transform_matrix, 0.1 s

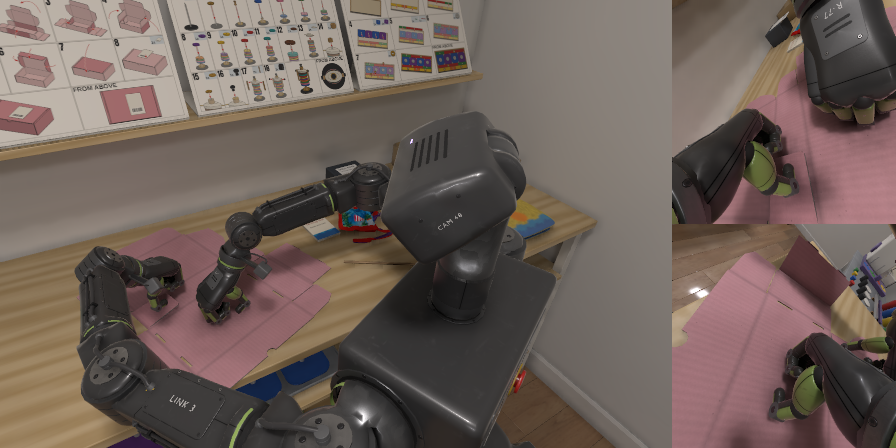R 498 3 745, -3 -17 -99, 25 95 -17, 9, tips 16 16 107, 20 37 69, 6 44 74, -10 41 66, -21 39 60. L 637 39 763, 3 -13 -99, -23 96 -14, 9, tips 16 -17 107, 20 -37 68, 6 -44 74, -10 -40 66, -22 -39 60. Base. Camera -79 387 1466, 49 -66 -57, -80 -61 2
right matrix: -0.968 0.250 -0.033 0.498 0.252 0.953 -0.168 0.003 -0.010 -0.171 -0.985 0.745; gripper: 0.009; thumb: 0.016 0.016 0.107; index: 0.020 0.037 0.069; middle: 0.006 0.044 0.074; ring: -0.010 0.041 0.066; little: -0.021 0.039 0.060
left matrix: -0.974 -0.226 0.031 0.637 -0.228 0.964 -0.134 0.039 0.000 -0.137 -0.991 0.763; gripper: 0.009; thumb: 0.016 -0.017 0.107; index: 0.020 -0.037 0.068; middle: 0.006 -0.044 0.074; ring: -0.010 -0.040 0.066; little: -0.022 -0.039 0.060
base: 0.000 0.000 0.000

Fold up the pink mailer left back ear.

right matrix: -0.968 0.248 -0.038 0.497 0.251 0.954 -0.162 0.002 -0.004 -0.166 -0.986 0.736; thumb: 0.016 0.017 0.107; ring: -0.010 0.041 0.065
left matrix: -0.974 -0.226 0.032 0.638 -0.228 0.964 -0.134 0.039 0.000 -0.138 -0.990 0.762; thumb: 0.016 -0.017 0.106; little: -0.021 -0.039 0.059
